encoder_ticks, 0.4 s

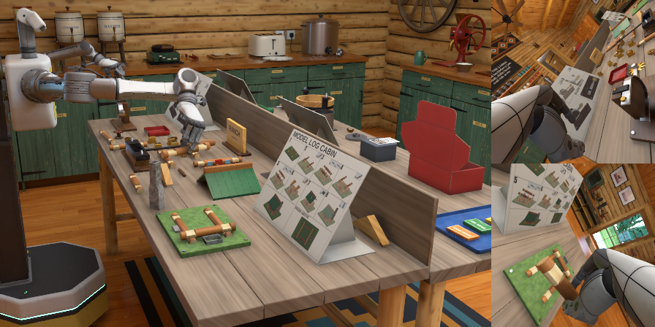R joints 52 94 -58 79 58 -94 69, 481 -812 216, -38 -9 -92, 22 -97 1, 10, tips 15 32 134, 17 68 135, 7 48 68, -12 46 60. L joints -27 83 38 109 118 -51 -50, 502 561 203, 41 -7 -91, -63 70 -34, 21, tips 14 -25 134, 16 -77 135, 6 -47 81, -11 -44 71. Torso joints 648. Base. Camera 25 -2426 729, 36 88 -32, 93 -38 0
2639,3118,1391,2952,2713,976,2831,10,15,32,134,17,68,135,7,48,68,-12,46,60,1744,2991,2476,3291,3393,1469,1484,21,14,-25,134,16,-77,135,6,-47,81,-11,-44,71,648,0,0,2048

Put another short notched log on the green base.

2625,2991,1360,2659,2672,1058,2793,0,16,48,129,19,53,130,7,48,68,-12,46,60,1744,2991,2476,3291,3393,1469,1483,21,14,-25,134,16,-77,135,6,-47,80,-11,-43,71,648,0,0,2048
